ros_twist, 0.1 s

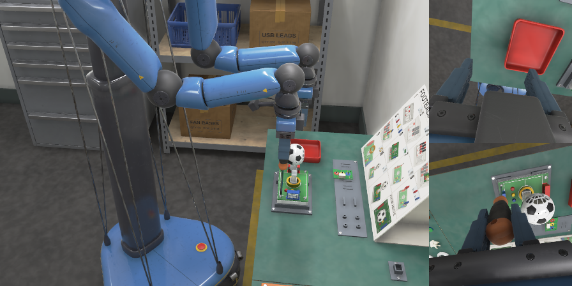R 493 108 214, 0 -1 -100, -58 81 0, 33. L 342 408 114, 0 0 -100, 59 -81 0, 82. Base. Camera 1123 -775 1045, -57 56 -60, 72 70 -3

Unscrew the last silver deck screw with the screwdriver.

right_twist: {linear: {x: -0.005, y: -0.001, z: 0.003}, angular: {x: 0.04, y: -0.01, z: -2.28}}
right_gripper: {position: 0.000}
left_twist: {linear: {x: 0.000, y: 0.000, z: 0.000}, angular: {x: 0.00, y: 0.00, z: 0.00}}
left_gripper: {position: 0.082}
cmd_vel: {linear: {x: 0.000, y: 0.000}, angular: {z: 0.00}}
